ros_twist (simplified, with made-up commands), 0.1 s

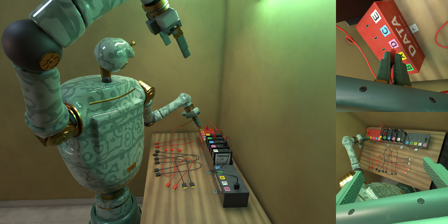R 366 21 690, 11 62 -78, 80 -52 -29, 110. L 240 632 155, 50 7 -86, -82 36 -45, 8. Base. Camera 645 -542 700, -46 82 -34, 88 48 -2

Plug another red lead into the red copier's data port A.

right_twist: {linear: {x: 0.000, y: 0.000, z: 0.000}, angular: {x: 0.00, y: 0.00, z: 0.00}}
right_gripper: {position: 0.110}
left_twist: {linear: {x: 0.030, y: 0.046, z: 0.025}, angular: {x: 0.51, y: 0.12, z: -0.53}}
left_gripper: {position: 0.000}
cmd_vel: {linear: {x: 0.000, y: 0.000}, angular: {z: 0.00}}
